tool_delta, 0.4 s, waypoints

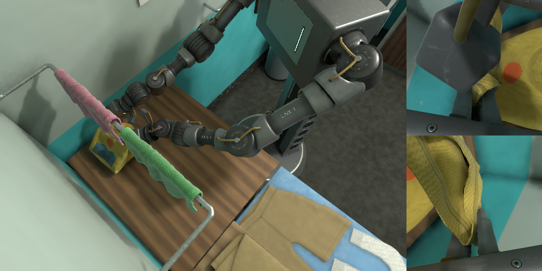R -430 993 573, -76 56 -34, -40 -81 -44, 9. L -343 992 496, -90 44 0, 39 81 43, 7. Base. Camera 1882, -2 89 46, 100 2 0

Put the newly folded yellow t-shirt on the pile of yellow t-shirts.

R498473496500500500495 L503526496500500500493 B500500500
